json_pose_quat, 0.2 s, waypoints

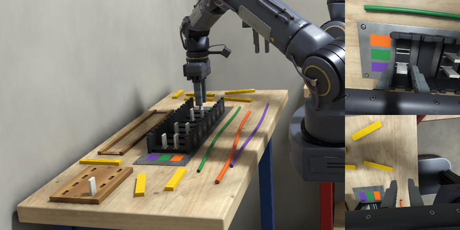R 297 -361 172, 0 0 -100, -100 2 0, 20. L 465 -185 47, 0 1 -100, 1 100 1, 34. Base. Camera 42 1360 421, 31 -92 -25, -95 -30 -8
{"right": {"position": [0.297, -0.361, 0.172], "rotation": [0.003, 0.702, -0.712, 0.000], "gripper": 0.020}, "left": {"position": [0.465, -0.185, 0.047], "rotation": [0.001, 0.005, 1.000, 0.003], "gripper": 0.034}, "base": [0.000, 0.000, 0.000]}

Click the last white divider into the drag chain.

{"left": {"position": [0.467, -0.159, 0.076]}}
